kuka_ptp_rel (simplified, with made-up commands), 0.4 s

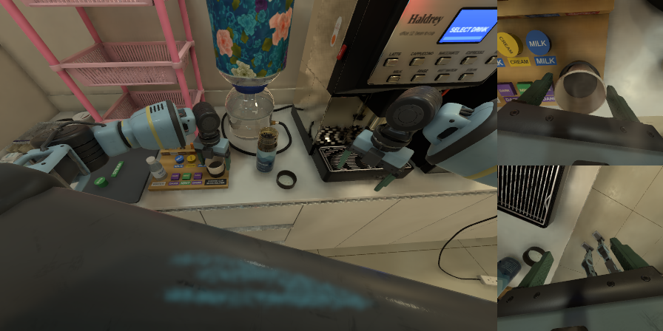R joints 89 43 -78 102 86 -98 92, 450 -216 162, 0 0 -100, -56 -83 0, 100. L joints 78 45 -80 96 76 -89 52, 464 251 59, 0 1 -100, 3 -100 -1, 92. Torso joints 520. Base. Head 15 49. Camera 83 20 541, 64 17 -75, 25 -97 0

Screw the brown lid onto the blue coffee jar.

R: PTP_REL {A1 -0.16, A2 -1.47, A3 -0.45, A4 0.35, A5 -1.72, A6 0.68, A7 -1.38}
L: PTP_REL {A1 1.36, A2 0.34, A3 0.95, A4 0.82, A5 1.24, A6 -1.88, A7 0.24}
